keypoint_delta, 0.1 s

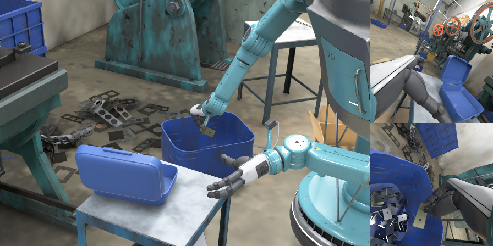R 106 1002 1804, 22 90 38, -70 -13 70, 0, tips 16 36 125, 23 49 125, 4 53 126. L 94 711 1038, -93 29 22, 25 6 97, 96, tips 15 36 106, 21 -130 107, 4 -130 108. Camera 1257, 2 48 88, 100 -4 0

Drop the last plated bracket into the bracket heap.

R498496494504501499498499506t500499500i500503500m500503500 L500500500t500500499i500500500m500499501
